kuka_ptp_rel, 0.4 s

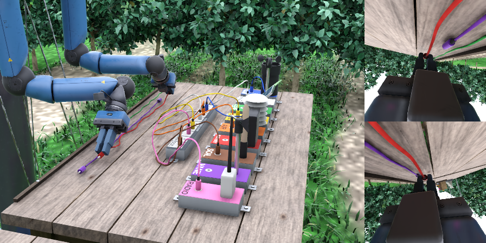R joints -23 -2 94 -48 -107 -70, 398 -255 44, 2 -77 -64, 99 -6 10, 13. L joints 5 -8 100 -50 -87 -91, 388 411 45, 2 77 -64, -100 -3 -6, 12. Torso joints 736. Base. Camera 971 -1377 582, -27 90 -34, 96 29 1

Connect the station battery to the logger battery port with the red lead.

R: PTP_REL {A1 1.77, A2 0.60, A3 12.82, A4 5.64, A5 -1.91, A6 5.13}
R: GRIP(0.3)
L: PTP_REL {A1 -3.89, A2 4.47, A3 9.72, A4 9.86, A5 -10.84, A6 1.19}
L: GRIP(0.0)
